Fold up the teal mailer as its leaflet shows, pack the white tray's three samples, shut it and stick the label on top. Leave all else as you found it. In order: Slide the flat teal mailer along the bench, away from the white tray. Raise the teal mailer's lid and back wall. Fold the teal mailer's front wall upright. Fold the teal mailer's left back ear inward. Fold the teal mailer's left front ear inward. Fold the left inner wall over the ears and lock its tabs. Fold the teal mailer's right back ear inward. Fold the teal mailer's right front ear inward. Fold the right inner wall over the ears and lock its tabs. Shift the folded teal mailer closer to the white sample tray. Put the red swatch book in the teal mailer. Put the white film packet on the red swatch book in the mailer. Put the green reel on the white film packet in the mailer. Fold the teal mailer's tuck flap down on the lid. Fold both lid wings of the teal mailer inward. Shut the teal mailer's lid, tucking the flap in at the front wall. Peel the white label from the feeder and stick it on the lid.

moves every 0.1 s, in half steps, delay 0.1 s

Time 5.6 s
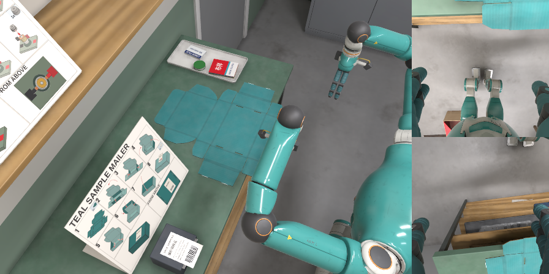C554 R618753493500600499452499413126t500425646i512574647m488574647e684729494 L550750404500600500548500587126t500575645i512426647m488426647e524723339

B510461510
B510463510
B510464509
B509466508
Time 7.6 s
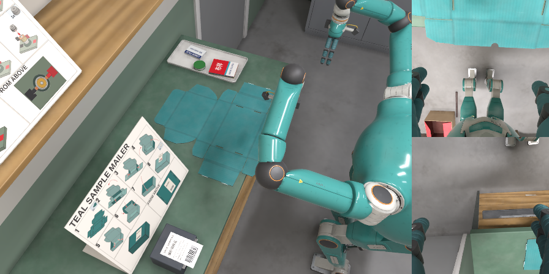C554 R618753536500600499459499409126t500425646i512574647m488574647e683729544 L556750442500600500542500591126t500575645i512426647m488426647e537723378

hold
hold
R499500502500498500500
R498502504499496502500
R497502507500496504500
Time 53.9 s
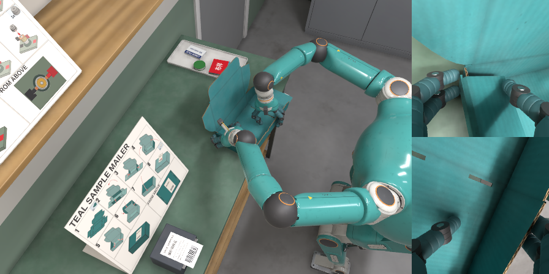C554 R553789472519598498597481486053t500466645i512539647m488535647e599739521 L505782454474571565578476558053t500536646i512467646m488467646e539719348

Rt500489502i500492499 Lt500499500
Lt500495499i500503500m500503500
Rt500489502i500492500 Lt500494499i500504500m500504500
Rt500488502i500491500 Lt500493499i500504500m500505500
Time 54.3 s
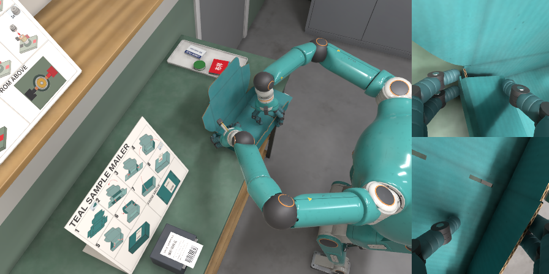C554 R553789472519598498597481487053t500466645i512538646m488535647e599739521 L505782455475571566579476556049t500534646i512469646m488467646e539720347

Li500504499m500505499
Ri500491499 Lm500505499
Ri500491499
L492504503500504500500t500498500i500502500m500504500
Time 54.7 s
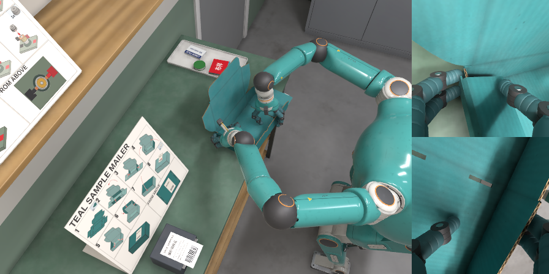C554 R553789472519598498597481487053t500466645i512537647m488535647e599739521 L505782454475571566579476556045t500531645i512470646m488468646e539720347

Rt500488502i500490499 L487504505502512501500t500499500i500501500m500503500
L487504505504524502500
L491504501502536501500t500500499i500499500m500502500e487554486
L495504496500546500500e486562487
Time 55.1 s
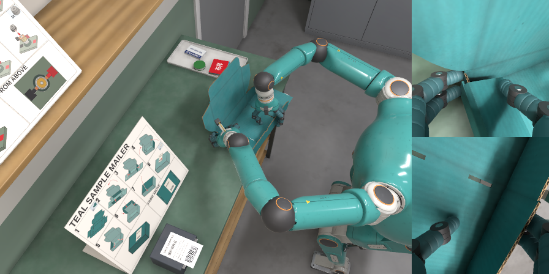C554 R553789472519598498597481487053t500465645i512536647m488535647e599739521 L504782455483570569586476546045t500532646i512471646m488469646e538723346

Ri500490498 L499504493500550500500m500501500
L502504494502540501500t500499500
L506504496502524501500
Ri500489498 L509506495499512502500
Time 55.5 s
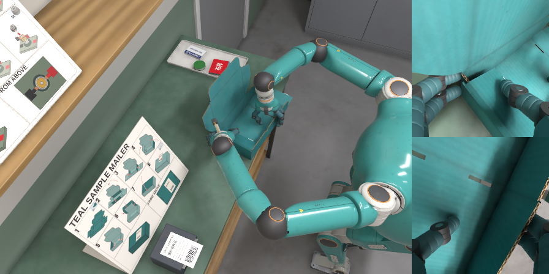C554 R553789472519598498597481487053t500465645i512536647m488535647e599739521 L505781453504570572595476518047t500533645i512468646m488468647e535734345

L510506496498506504500
L510506498499504502500i500503500
hold
hold
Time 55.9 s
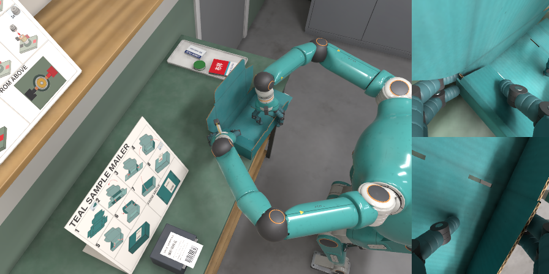C554 R553789472519598498597481487053t500465645i512536647m488535647e599739521 L507781452505570572596478515049t500532645i512466647m488466647e535735344

Ri500488498
hold
Lt500495499i500510498m500510498
L502508505499498502500t500486496i500518496m500518496
L501508507497496507500t500483496i500520496m500520496
Ri500487498 L501508507495494513500t500484496m500520495
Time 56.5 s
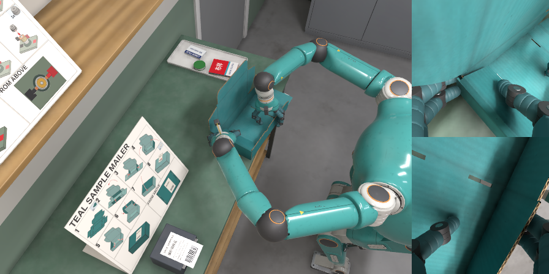C554 R553789472519598498597481487053t500465645i512536647m488535647e599739521 L506782453502570571597480516036t500524643i512474645m488469646e535734344

L502510505494492515500t500488497i500515496m500523494
L504508506493492517500t500489497i500516496m500524493
L502508505495492517500t500490497i500516495m500524493
L502508505495494517500t500490497i500516495m500524493
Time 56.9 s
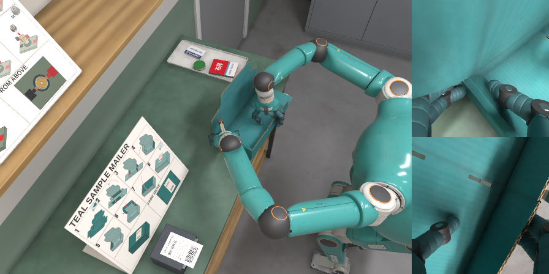C554 R553789472519598498597481487053t500465645i512536647m488535647e599739521 L505783453490573568597492523021t500516642i512480645m488476646e536731344

Ri500486498 L502508505495494517500t500490497i500516495m500523492
L502508505495494517500t500490497i500516495m500522492
L505506504496496514500t500492498m500517495e505476509
Lt500498501i500508499m500512497
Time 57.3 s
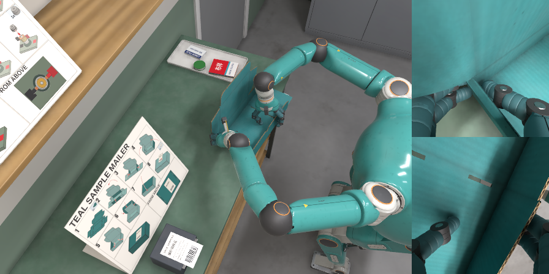C554 R553789472519598498597481487053t500465645i512536647m488535647e599739521 L504784453476573564596506528007t500509641i512487644m488484645e537725345

L507504505499500502500t500504503i500504500m500508499
Ri500486498 Lt500507503i500502500m500505499
Lt500507502i500501500m500504499
Ri500485498 Lt500505501i500499500m500503499
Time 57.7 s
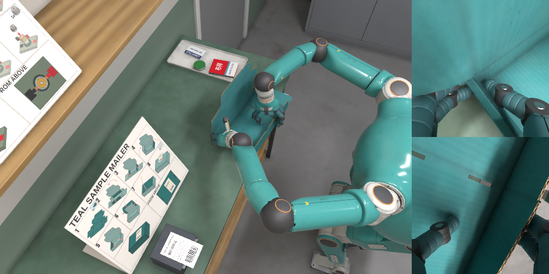C554 R553789472519598498597481487053t500465645i512536647m488535647e599739521 L504784453475573564596508528013t500515644i512486645m488483646e537724346

hold
Lt500502501m500502500
Li500499500m500502500
Ri500486497 Lm500502500
